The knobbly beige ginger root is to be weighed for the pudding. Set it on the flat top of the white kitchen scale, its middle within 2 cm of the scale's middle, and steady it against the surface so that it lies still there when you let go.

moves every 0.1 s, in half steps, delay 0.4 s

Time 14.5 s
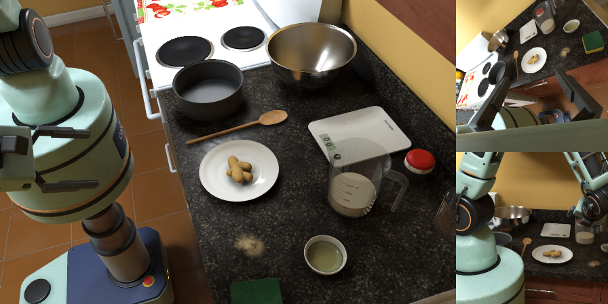C548 R438614358573554542524537410080e388506389

hold
R511502505499502502500
R529506514496506502500
R553512528493510503500
R573518539491512503500
R589522547489516505500
R598526551487518506500
R601530553486520507500
R602532556486520507500
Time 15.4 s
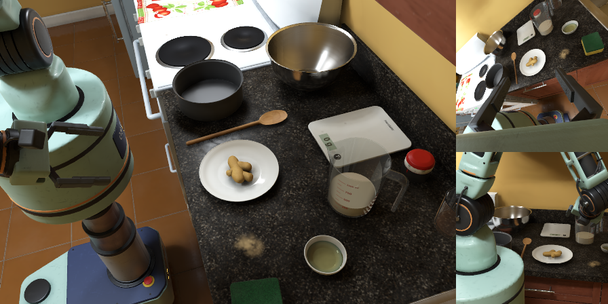C548 R444616361574556538520535409080e389505391

R600536555486520507500
R599538557487520506500
R595544556487520506500
R592546557487518506500
R585550557488518507500
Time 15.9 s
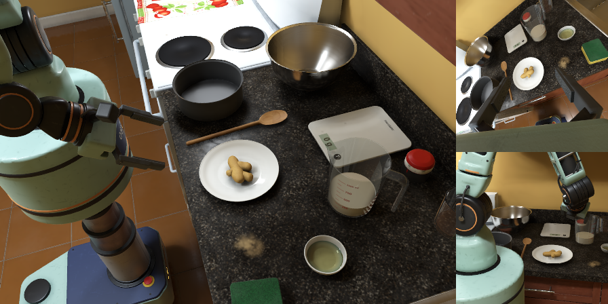C548 R467622372575562522506527404080e395503399

R580556556488518507500
R568556550488516507500
R549548538489514505500e574524511
R530536527492510504500
R520530521493508503500
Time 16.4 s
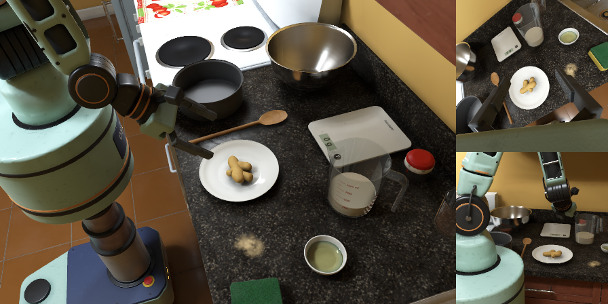C548 R487632385574567505491517402080e407505401

R518530519494506501500
R521532519494506501500e560520536
R517532518496506502500e567520562
R512532518496508502500e572522587
R508536517496508502500e575528601
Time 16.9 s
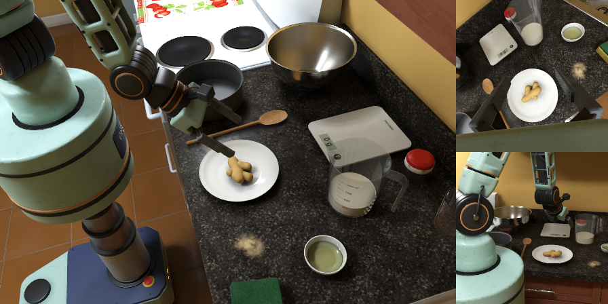C548 R497642392571570494482510402080e423510403

R504536515494508501500e574536609
R504536512493506503500e568542618
R504536515493506503500e565550623
R500542514493508503500e566566638
R491552513493510503500e569594664
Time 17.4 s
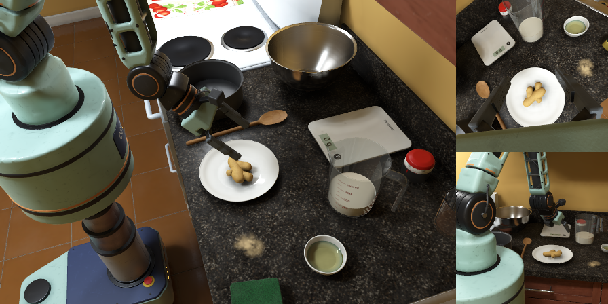C548 R500650396570571488476507403080e438515416

R484560513493510503500e565626690
R479560513494508501500e551636679
R476554511e537630643
R481538504e522594589
hold
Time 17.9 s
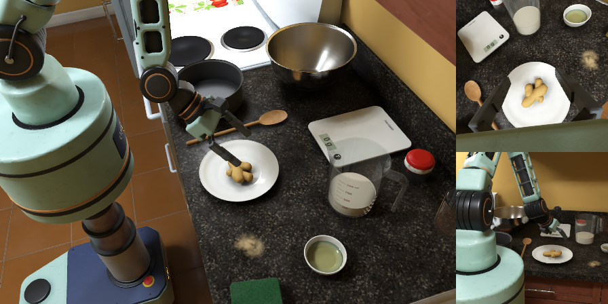C548 R500660399567572481471502404080e453528445

hold
hold
hold
R502514501e506532521
R504530501497500501500e510564543
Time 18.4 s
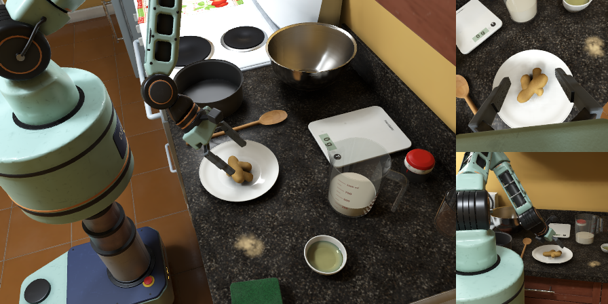C548 R496669401566571478468500405080e461552473

R510544499e512596561
R513546499e508612568
R511546498e502618566
R511540498e494614559
R507532497500500500500e493592543
